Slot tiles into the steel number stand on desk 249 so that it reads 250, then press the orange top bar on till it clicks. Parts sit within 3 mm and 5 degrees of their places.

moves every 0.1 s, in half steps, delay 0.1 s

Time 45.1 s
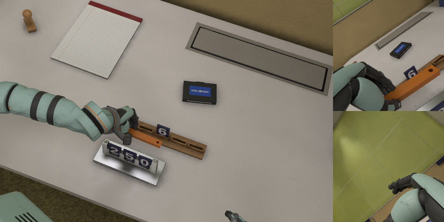C557 R543703310418484555557471577080t513490603i518589604m503590605e552765214 L500757392524597492466501406013t512473604i518447606m504446605e407716390

L496524473
L497518490
L497510497498502501500
hold
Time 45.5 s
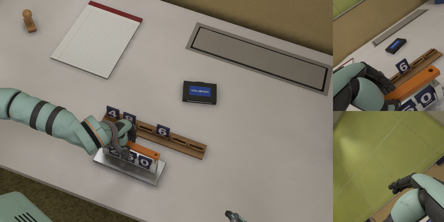C557 R543704310418484555557472577080t513490603i518589604m503590605e552765214 L499762389524597491465499406013t512473604i518447606m504446605e407718390

Lt502490497i500509497m500503499
hold
hold
L499500498500498497500
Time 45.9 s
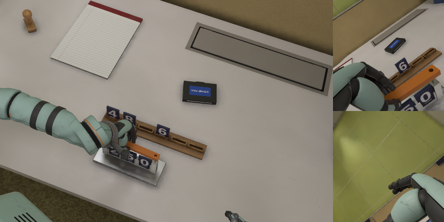C557 R543704310418484555557472577080t513490603i518589604m503590605e552765214 L499762389524597490465499406013t513473604i518448605m504446605e407718390

L499506498
L497514497502498496500
L497518497502496496500
L497516497
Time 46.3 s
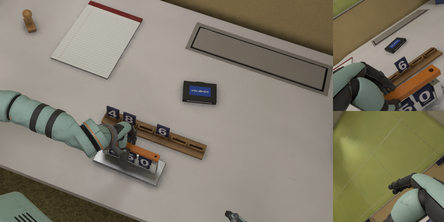C557 R543704310418484555557472577080t513490603i518589604m503590605e552765214 L499765389526596492467501406013t513473604i518448605m504446605e407721390

L499510498502500499500
L499504498502500499500
hold
hold
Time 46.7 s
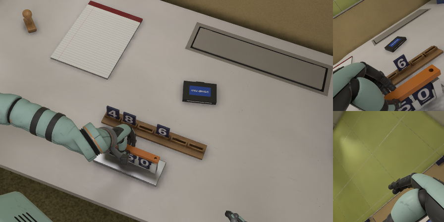C557 R543704310418484555557472577080t513490603i518589604m503590605e552765214 L499767389527596493467502406013t513473604i518448605m504446605e407722389

hold
L499500498
L499504498501500502500
L499506498
L499506498
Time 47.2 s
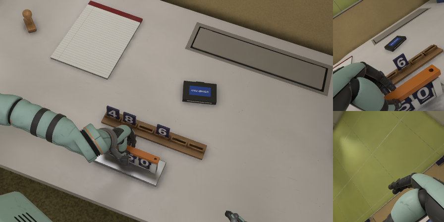C557 R543704310418484555557472577080t513490603i518589604m503590605e552765214 L499768388526596493467502406013t513473604i518448605m504446605e407723389

L497504500
hold
hold
hold
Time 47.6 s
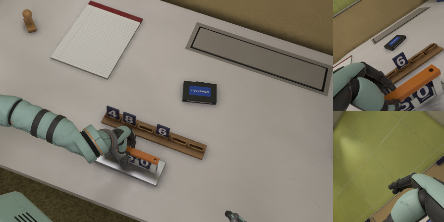C557 R543704310418484555557472577080t513490603i518589604m503590605e552765214 L499769389526596493467502406014t513473604i518448605m504446605e407723389

L499498498t504479492i499515494m500506497
L499500498t506467483i498523489m500511495
L499504498t507461477i498528485m500513494
L499506498
L499510498
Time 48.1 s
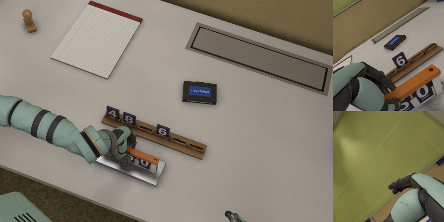C557 R543704310418484555557472577080t513490603i518589604m503590605e552765214 L499770389527596493467502406011t513472604i518448605m503447604e407724389

L499514498m501513494
L499518498
L499520498
L499520498t505462477i498527486m500513495
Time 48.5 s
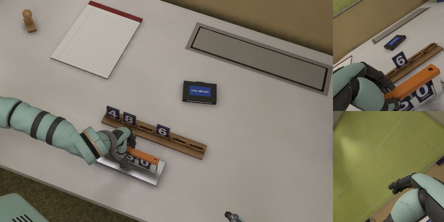C557 R543704310418484555557471577080t513490603i518589604m503590605e552765214 L499770389527596494467503406011t513471604i518448605m504447604e407725389

L500522500
hold
hold
hold
L499514498
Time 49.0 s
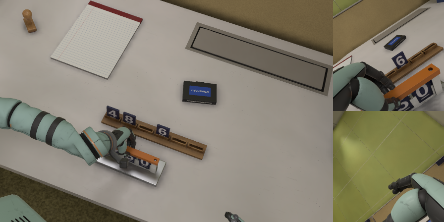C557 R543704309418484555557471577080t513490603i518589604m503590605e552765214 L499770389527596494467503406011t513471604i518448605m504447604e407725389

L499506498
L500500500
L499496498
L499494498
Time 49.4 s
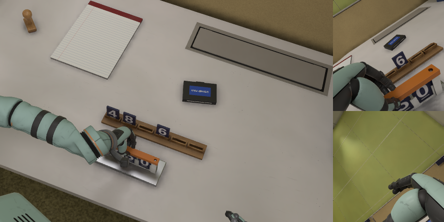C557 R543704310418484555557472577080t513490603i518589604m503590605e552765214 L499770389526596493467502406011t513472604i518448605m504447604e407724389

L499492498
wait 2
L499494498t503478491i499514494m500507497
L499496498t501500500i500501500m500501500
Lt500501500i500499500m500499500
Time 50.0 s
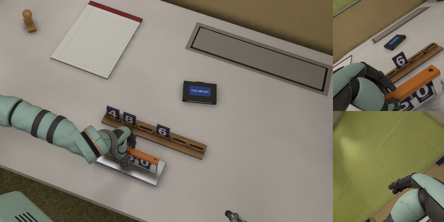C557 R543704310418484555557472577080t513490603i518589604m503590605e552765214 L499770389526596493467502406012t512472604i518448605m503447605e407724389

L499494498t500499500
L499486498t500499500
L499472498t500500499i500499500m500499500
L497452500t500508499i500493500m500492500
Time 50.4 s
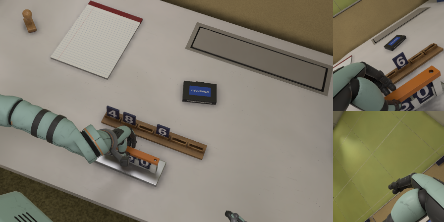C557 R543704310418484555557472577080t513490603i518589604m503590605e552765214 L499768389526596493467502406016t512474605i518447605m503445605e407722389

L493436501499500498500t500504500i500497500m500496500
L469438509496500495500t500508500i500493500m500492500
L444450519494500489500t501510500i500490500m500490500
L417468528492502483500t501515500i499485500m500485500
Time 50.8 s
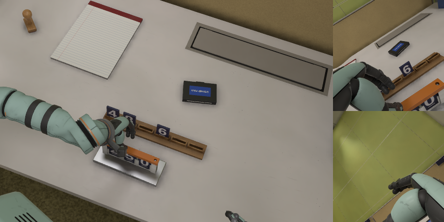C557 R544704310418484555557472577080t513490603i518589604m503590605e552765214 L495756390529595492467502405029t512481604i518440606m503438605e398714389

L402482535492502481500t500517500i499483499m500483500
L396488537492502481500t500514500i500487499m500487500
L396490537491502479500t500509500i500492500m500494500
L398490536491502479500
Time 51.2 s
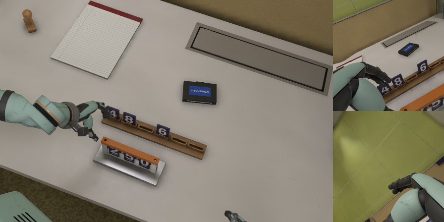C557 R543703310418484555557472577080t513490603i518589604m503590605e552765214 L474752398543589486466501406066t513499604i518421605m503419605e371696375

L399488535492504481500
L411488530492504483500e478420438
L428490525492500483500e496440457
L448492521496498488500e521444475
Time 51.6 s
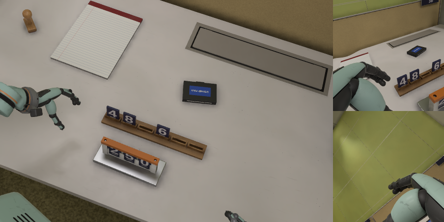C557 R543704310418484555557472577080t513490603i518589604m503590605e552765214 L454750405554582480464500407070t513502604i518419606m503419605e366676361

L470496511498500494500e537450491
L490496500497502497500e528472500
L497496497e510492502
Le503502503
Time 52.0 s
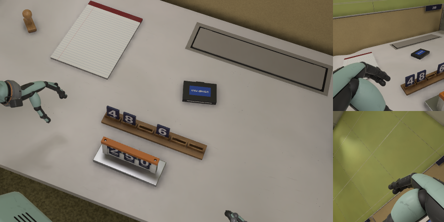C557 R543704310418484555557472577080t513490603i518589604m503590605e552765214 L448749408557579478464500407070t513502604i518419606m503419605e371669359

hold
hold
hold
hold
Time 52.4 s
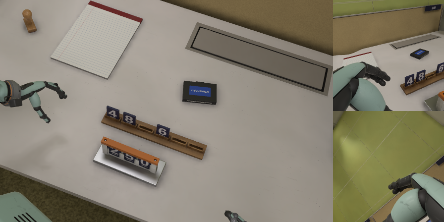C557 R543704310418484555557472577080t513490603i518589604m503590605e552765214 L448749407557579478464500407070t513502604i518419606m503419605e371669359

hold
hold
hold
hold
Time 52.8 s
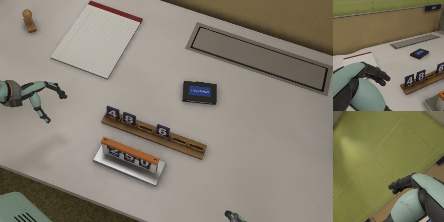C557 R543704310418484555557472577080t513490603i518589604m503590605e552765214 L448749407557579478464500407070t513502604i518419606m503419605e371669359

hold
hold
hold
hold
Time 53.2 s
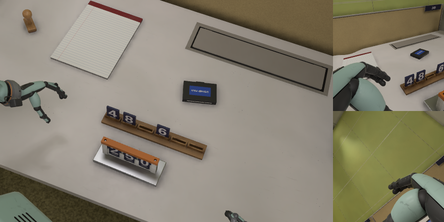C557 R543704310418484555557472577080t513490603i518589604m503590605e552765214 L448749407557579478464500407070t513502604i518419606m503419605e371669359

done
